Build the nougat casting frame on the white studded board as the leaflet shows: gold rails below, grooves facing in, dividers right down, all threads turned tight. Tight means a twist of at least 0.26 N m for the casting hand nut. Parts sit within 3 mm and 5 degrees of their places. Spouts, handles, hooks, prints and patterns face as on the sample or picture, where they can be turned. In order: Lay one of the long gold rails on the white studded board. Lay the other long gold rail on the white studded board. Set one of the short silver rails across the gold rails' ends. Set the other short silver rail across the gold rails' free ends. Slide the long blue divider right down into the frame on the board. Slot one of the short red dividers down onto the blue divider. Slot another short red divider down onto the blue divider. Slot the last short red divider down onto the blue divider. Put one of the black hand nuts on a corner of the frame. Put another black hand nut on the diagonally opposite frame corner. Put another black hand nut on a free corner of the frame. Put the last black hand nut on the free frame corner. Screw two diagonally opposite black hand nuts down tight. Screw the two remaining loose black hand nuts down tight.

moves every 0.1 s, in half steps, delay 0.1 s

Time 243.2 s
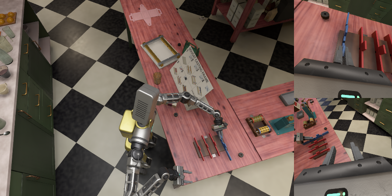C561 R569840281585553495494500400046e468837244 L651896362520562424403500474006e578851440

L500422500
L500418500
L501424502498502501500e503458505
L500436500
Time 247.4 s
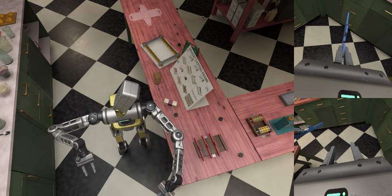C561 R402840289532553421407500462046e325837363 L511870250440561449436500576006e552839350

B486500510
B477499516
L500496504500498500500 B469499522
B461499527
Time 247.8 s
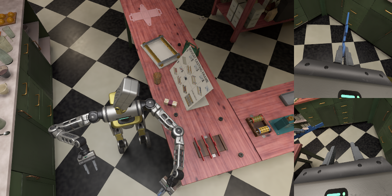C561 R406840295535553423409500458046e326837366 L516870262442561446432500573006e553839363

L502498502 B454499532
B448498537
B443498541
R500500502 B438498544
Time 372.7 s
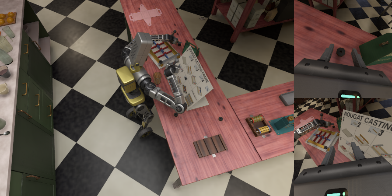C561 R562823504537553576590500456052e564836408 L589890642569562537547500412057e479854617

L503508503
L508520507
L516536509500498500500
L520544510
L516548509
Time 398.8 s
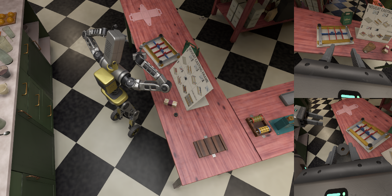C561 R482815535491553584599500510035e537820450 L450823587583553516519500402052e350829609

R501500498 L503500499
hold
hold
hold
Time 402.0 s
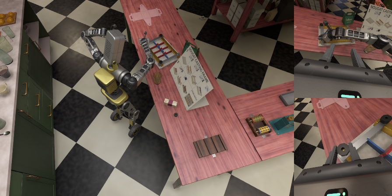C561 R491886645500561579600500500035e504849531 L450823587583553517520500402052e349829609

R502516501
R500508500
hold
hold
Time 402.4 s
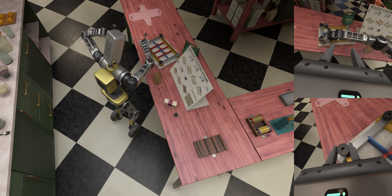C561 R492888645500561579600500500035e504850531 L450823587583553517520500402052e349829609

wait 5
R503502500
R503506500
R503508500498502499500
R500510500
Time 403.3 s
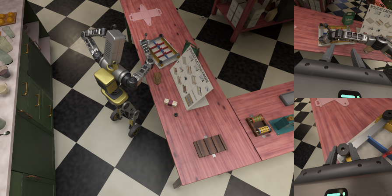C561 R492889645501562579600500499035e504850531 L450823587583553517520500402052e349829609

R499508502500500500500
R500508500
R500506500499506502500
R501506498500512500500
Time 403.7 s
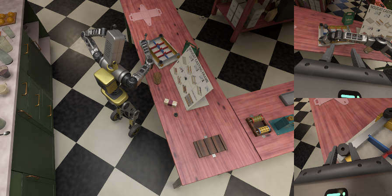C561 R492891645502562579600500498035e503851531 L450823587583553517520500402052e349829609

R500506500500514500500
R503508500500512500500
R503510500500512500500
R503508500500514500500
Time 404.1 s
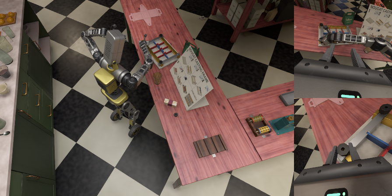C561 R492892645509562578599500488035e501852532 L450823587583553517520500402052e349829609

R502506501500514500500
R502504501500512500500
R502502501501508498500
R502500501
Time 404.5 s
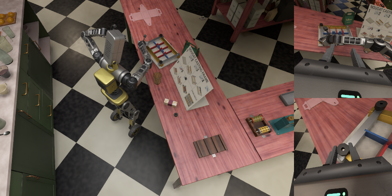C561 R493893645516562577598501480035e499852533 L450823587583553517520500402052e349829609

hold
hold
R502500501500500500517
hold
hold
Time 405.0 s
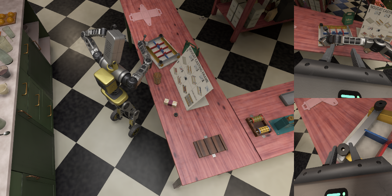C561 R493893645516562577598501480052e499852533 L450823587583553517520500402052e349829609

hold
hold
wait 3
R498486499
R500466497
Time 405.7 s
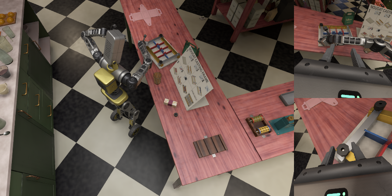C561 R493893645516562577598500480052e500851533 L450823587583553517520500402052e349829609

R503442495500502500500
R509426487
R518426464498504499500
R529436437498508499500
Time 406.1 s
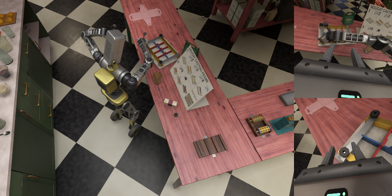C561 R494880643517562577598500479052e506845530 L450823587583553517520500402052e349829609

R537452419500510500500
R543464410500510500500
R545470407500512500500e570482432
R545470407500512500500e561478433
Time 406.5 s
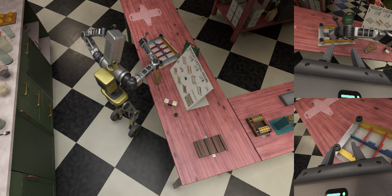C561 R502870626522562576596500472052e522841517 L450823587583553517520500402052e349829609

R544472406500512500500 Le500500500
R544476406499512502500
R542474408499512502500
R544478406497512500500
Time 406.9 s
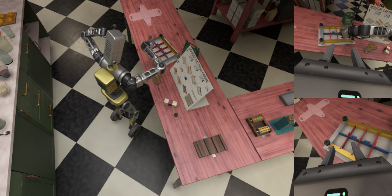C561 R511863605529561574593500463052e533837502 L450823587583553517520500402052e349829609

R545476407498510499500
R544476406500512500500
R545478404500512500500
R545480404499512502500
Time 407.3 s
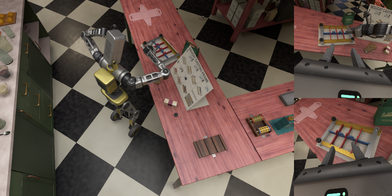C561 R520858585535561571590500456052e539836484 L450823587583553517520500402052e349829609

R545480404499512502500
R545482404500512500500e505488401
R545484404498512499500
R544484406497512500500
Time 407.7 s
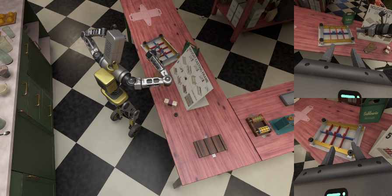C561 R530854565541561568586500448052e541834463 L450823587583553517520500402052e349829609

R540484415499510502500
R533486428500508500500
R524490448500506500500
R516494467500504500500
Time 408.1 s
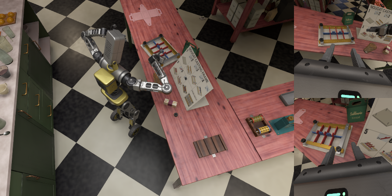C561 R537851547545562565582500442052e537834446 L450823587583553517520500402052e349829609

R508498486
hold
hold
hold
hold
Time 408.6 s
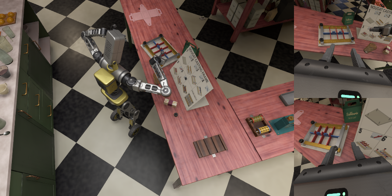C561 R539850544546562564581500442052e537834443 L450823587583553517520500402052e349829609

B504500500
B516500502
B532500505
B545500506
B550500507
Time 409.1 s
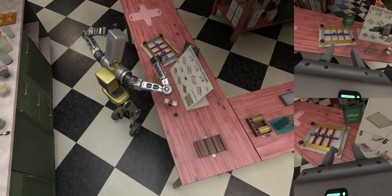C561 R544850552545561565582500442052e545834453 L455823594583553518521500402052e356829617

B545500506
B533500505
B516500502
B503501495
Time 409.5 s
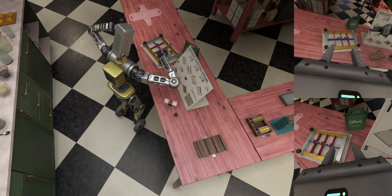C561 R556850567544562565583500444052e556834466 L466823608583553519522500403052e365829627

R496496495 B499500483
B501500469
R506502499 B504500456
R504502498500502500500 L504502501 B506500444
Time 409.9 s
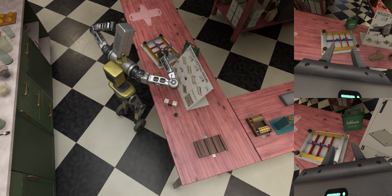C561 R559850559548562562579500438052e552834456 L471823606584553514516500401052e374829633

L501500498 B507499435
B507499429
B507500427
B507500426
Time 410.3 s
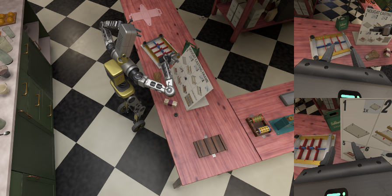C561 R567850535560562551564500424052e539834435 L491823598585553497496500400052e402829645

R500500500 B507500429
B506500434
B505500442
B505499452
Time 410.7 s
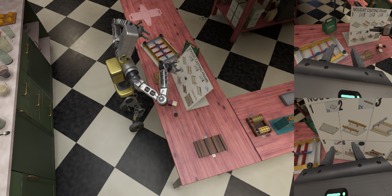C561 R570850510569561537547500412052e523834418 L509823587582553479476500403052e430829651

B504499464
R500500502 B502500478
hold
R498498504 L496500504
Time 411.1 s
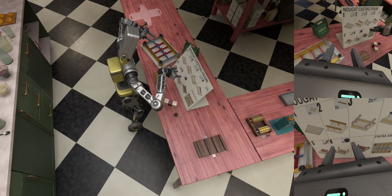C561 R570850498573562531539500408052e516834413 L516823581580553472467500406052e441829651

hold
hold
R502500500
hold
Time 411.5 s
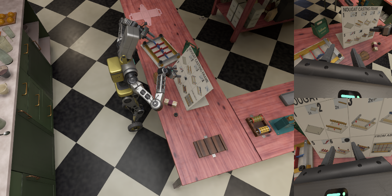C561 R570850499573562531539500408052e517834413 L515823581580553472467500406052e440829651

hold
R500502498
R501510486500506500500
R504522470500514500500
R506538448500522500500
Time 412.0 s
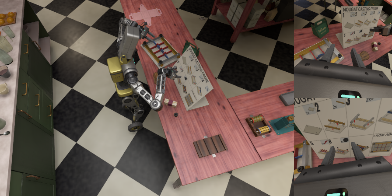C561 R570852496574561527534500406052e515835412 L515823581580553472467500406052e440829651

R507550430500528500503
R506558414500532500500
R503562406500534500500
R499562404500530500500
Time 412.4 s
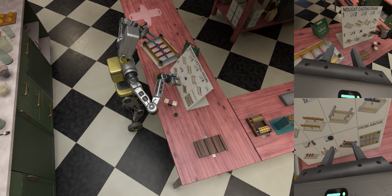C561 R572864478578561510512500401055e505838405 L515823581580553472467500406052e440829651

R495560403500524500500
R491556401500518500500
R487554401500512500503
R483550403
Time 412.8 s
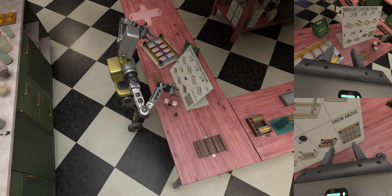C561 R570877457579561499498500400058e487836398 L515823581580553472467500406052e440829651

R479544402e399478485
R475540402500496500500
R471538404500490500500
R470534412500486502500
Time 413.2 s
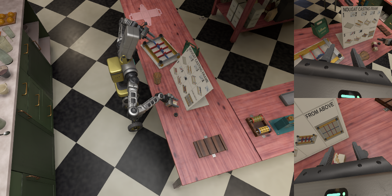C561 R564886436579561501501500400058e465830396 L515823581580553472467500406052e440829651

R473524426500484500500
R480516448500488500500
R488510469500492500500
R495506486
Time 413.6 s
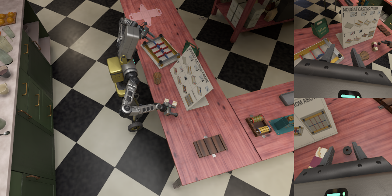C561 R560890424578561508510500401058e456823398 L515823581580553472467500406052e440829651

R499502492
hold
hold
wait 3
R500502502
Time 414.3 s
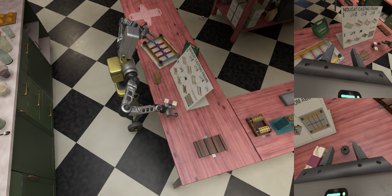C561 R560890423578561508510500401058e456823398 L515823581580553472467500406052e440829651

hold
hold
hold
R506510500
R512520501
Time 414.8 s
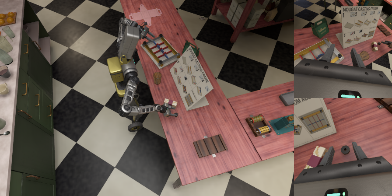C561 R560890423578561508510500401058e457824398 L515823581580553472467500406052e440829651

R518534501
R520544501e521550491
R516548503e517556493
R510544503e510546495
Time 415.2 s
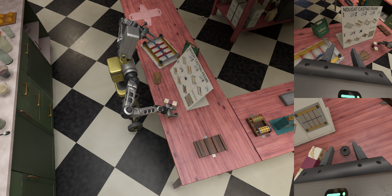C561 R564898423578561508510500401058e461833396 L515823581580553472467500406052e440829651

R504534500e506534498
R502522500e502524500 Le504506502
R500512500
hold
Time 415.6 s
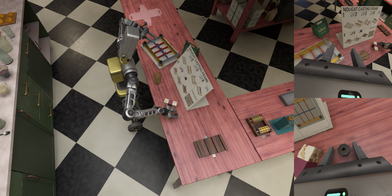C561 R565905424579561508510500401058e461839396 L516823581580553472467500406052e441830651

hold
R500498500500500500460
R500500500500500500460
R500500500500500500463
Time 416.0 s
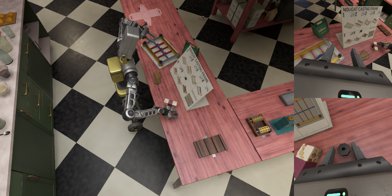C561 R564905424578561508510500401035e461839396 L515823581580553472467500406052e441830651

hold
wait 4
R500484500
R500464500
R502438500500502500500
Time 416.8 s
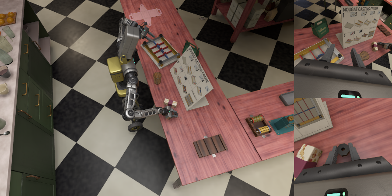C561 R564903424578561508510500401035e461836396 L516823581580553472467500406052e441830651

R508418501
R522406502500504500500
R538404505500506500500
R554406508500508500500
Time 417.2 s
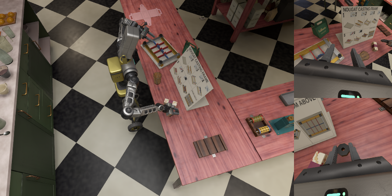C561 R568885424579562506508500400035e461828396 L515823581580553472467500406052e441830651

R564410509500510500500
R567414511500512500500
R567414515500512498500
R565416523500512498500
